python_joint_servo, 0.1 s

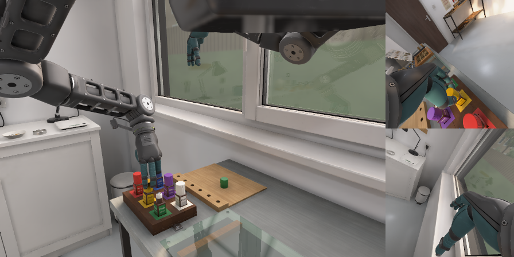R joints 58 8 -43 79 20 -90 39, 672 -45 421, 0 0 -100, 100 1 0, 96, tips 15 -12 123, 21 106 124, 4 106 125, -13 107 122. L joints 43 41 -80 89 86 -90 -128, 338 199 98, 0 -1 -100, 99 11 0, 17, tips 16 -30 124, 25 -62 125, 6 -62 125, -10 -43 56. Torso joints 492. Camera -325 234 432, 93 -25 -27, -26 -96 -3
right.servo_j([1.012, 0.144, -0.746, 1.381, 0.354, -1.565, 0.677])
right.gripper.move(0.096)
right.move_thumb(0.015, -0.012, 0.123)
right.move_index(0.021, 0.106, 0.124)
right.move_middle(0.004, 0.106, 0.125)
right.move_ring(-0.013, 0.107, 0.122)
left.servo_j([0.757, 0.709, -1.399, 1.553, 1.493, -1.573, -2.226])
left.gripper.move(0.017)
left.move_thumb(0.016, -0.030, 0.124)
left.move_index(0.025, -0.062, 0.125)
left.move_middle(0.006, -0.062, 0.125)
left.move_ring(-0.010, -0.043, 0.056)
torso.move(0.492)

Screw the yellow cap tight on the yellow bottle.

right.servo_j([1.013, 0.145, -0.745, 1.382, 0.355, -1.566, 0.677])
left.servo_j([0.842, 0.622, -1.543, 1.570, 1.336, -1.715, -2.519])
left.gripper.move(0.002)
left.move_thumb(0.015, -0.047, 0.119)
left.move_index(0.023, -0.054, 0.123)
left.move_middle(0.006, -0.054, 0.122)
